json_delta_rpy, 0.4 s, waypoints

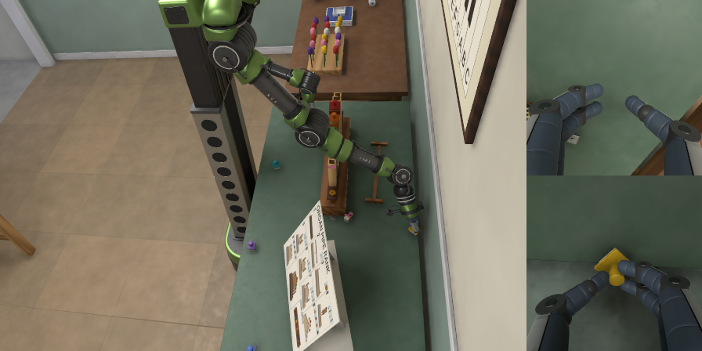R 663 -345 43, 27 5 -96, -18 98 0, 9, tips 0 -13 144, 12 12 146, -12 13 146. L 215 245 62, 0 0 -100, -35 94 0, 25, tips 0 22 145, 12 -21 147, -12 -21 147. Base. Camera 463 -1308 1481, -21 62 -76, 98 16 -14

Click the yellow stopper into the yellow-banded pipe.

{"right": {"position": {"x": -39.5, "y": -0.4, "z": 2.7}, "grip": 0.00, "thumb": {"thumb_x": 0.0, "thumb_y": 4.7, "thumb_z": -1.8}, "index": {"index_x": 0.0, "index_y": -3.8, "index_z": -1.3}, "middle": {"middle_x": 0.0, "middle_y": -4.7, "middle_z": -1.6}}, "left": {"position": {"x": -0.1, "y": -0.1, "z": 0.1}, "rotation": {"roll": -0.1, "pitch": 0.0, "yaw": 0.0}, "thumb": {"thumb_x": 0.0, "thumb_y": 0.3, "thumb_z": 0.1}, "index": {"index_x": 0.0, "index_y": -0.4, "index_z": 0.1}, "middle": {"middle_x": 0.0, "middle_y": 0.1, "middle_z": 0.1}}, "base": {"forward": 0.1, "left": 0.0, "turn_left": 0.0}}
